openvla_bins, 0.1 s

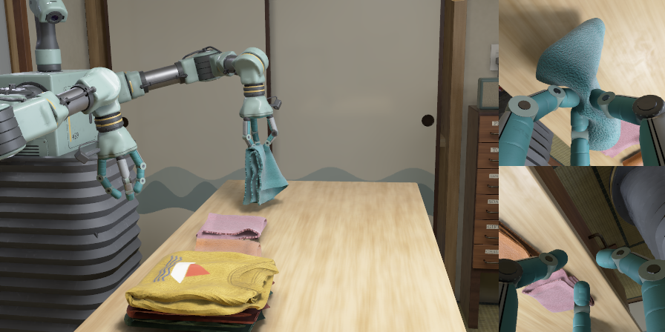R -275 57 1358, 19 93 30, -34 -23 91, 34, tips 0 -25 147, 22 13 147, -22 13 147. L 28 -51 1713, 9 98 18, 95 -4 -29, 7, tips 0 15 144, 11 -4 144, -5 -6 142. Base. Camera 1290, -3 -98 -20

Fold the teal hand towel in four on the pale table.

128 128 128 128 128 128 63 128 128 128 128 128 128 128 128 128 125 133 130 127 126 125 9 128 128 128 128 128 128 128 128 128 128 128 128
